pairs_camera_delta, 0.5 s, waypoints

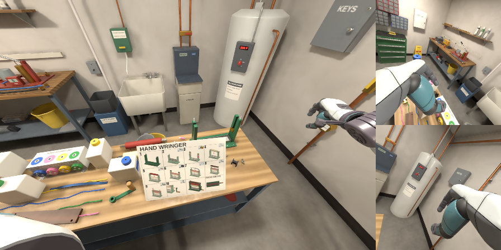R 556 -26 565, 19 34 92, 36 -90 26, 23, tips 22 28 153, 22 89 155, 9 54 92. L -711 37 270, 8 -3 100, 100 2 -8, 32, tips 21 -22 153, 22 -94 155, 9 -55 93. Base. Camera 726, 0 -72 -69

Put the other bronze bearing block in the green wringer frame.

R: position x=+0 y=+0 z=+0 grip=+1 thumb thumb_x=+0 thumb_y=+0 thumb_z=+0 index index_x=+0 index_y=+0 index_z=+0 middle middle_x=+0 middle_y=+1 middle_z=+0 | L: position x=-67 y=+99 z=+29 rotation rx=-0.2 ry=-9.9 rz=-8.1 grip=+1 thumb thumb_x=+0 thumb_y=+0 thumb_z=+0 index index_x=+0 index_y=+0 index_z=+0 middle middle_x=+0 middle_y=+0 middle_z=+0 | base forward=+0 left=+0 turn_left=+0.0
